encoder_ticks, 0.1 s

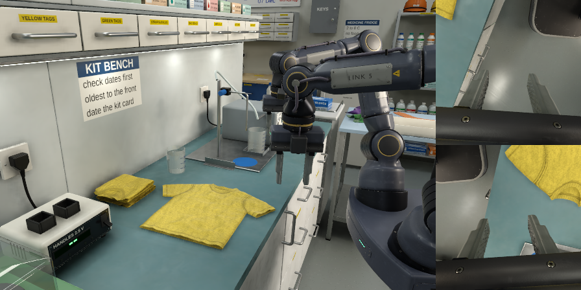R joints 1 12 23 95 -23 82 -64, 408 -180 243, 0 0 -100, 100 0 0, 50. L joints -18 11 -1 95 -19 80 -68, 408 180 244, 0 0 -100, -100 0 0, 50. Torso joints 528. Base. Camera 525 880 567, 7 -94 -33, -100 -8 1
2064,2182,2306,3133,1782,2978,1323,50,1841,2173,2041,3132,1830,2963,1276,50,528,0,0,2048

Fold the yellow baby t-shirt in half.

2062,2185,2306,3131,1780,2979,1325,50,1842,2175,2040,3131,1830,2961,1274,50,528,13,17,2019
